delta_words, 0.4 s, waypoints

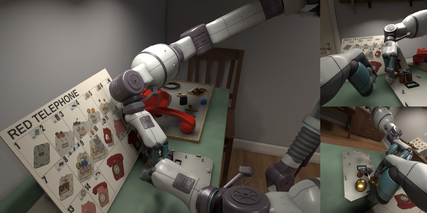R -14 481 572, 2 100 1, 54 0 -84, 17, tips 24 32 134, 26 82 136, 9 56 78. L -6 447 465, -38 69 62, 80 57 -16, 0, tips 30 -53 101, 26 -59 153, 8 -54 93. Base. Camera 503, 0 44 90, 100 -1 0

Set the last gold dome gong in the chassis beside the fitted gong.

R down 2 close 4t500501499i500498499m500500500 L right 0t500498499i499498500m500500500 B500500500
